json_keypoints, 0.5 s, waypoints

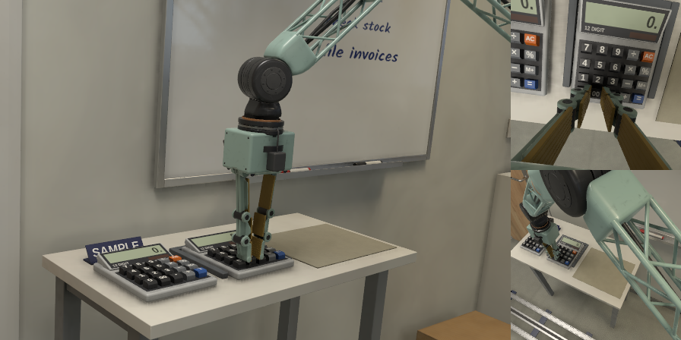R 908 -332 855, 0 0 -100, -100 0 0, 26. Base. Camera 1763 560 1248, -68 -71 -19, -73 68 8
{"arm": {"points": [907.6, -332.4, 974.5, 930.7, -332.5, 854.5, 884.3, -332.5, 854.6]}, "base": [0.0, 0.0, 0.000]}

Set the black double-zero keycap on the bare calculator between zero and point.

{"arm": {"points": [907.2, -332.6, 980.8, 930.5, -332.6, 860.9, 884.1, -332.5, 860.8]}, "base": [-0.6, 0.0, 0.000]}
